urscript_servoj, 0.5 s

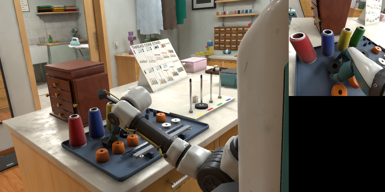R joints 28 9 90 -7 -73 63, 620 -312 19, 38 27 -88, 58 -81 0, 36, tips 16 9 125, 15 78 126, 6 43 73, -10 40 64, -21 39 58. Torso joints 339. Base. Camera 33 276 416, 56 -77 -29, -82 -57 -7
servoj([0.4805, 0.1581, 1.5686, -0.1271, -1.2670, 1.0998])
rq_move(159)
set_thumb([0.016, 0.009, 0.125])
set_index([0.015, 0.078, 0.126])
set_middle([0.006, 0.043, 0.073])
set_ring([-0.010, 0.040, 0.064])
set_little([-0.021, 0.039, 0.058])
set_torso([0.339])
set_base([0.000, 0.000, 0.0000])

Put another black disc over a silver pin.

servoj([0.4949, 0.2786, 1.6531, -0.1328, -1.4294, 1.2624])
rq_move(200)
set_thumb([0.016, 0.026, 0.123])
set_index([0.016, 0.063, 0.123])
set_middle([0.006, 0.043, 0.067])
set_ring([-0.010, 0.040, 0.059])
set_little([-0.021, 0.040, 0.054])
set_base([0.000, 0.000, 0.0001])
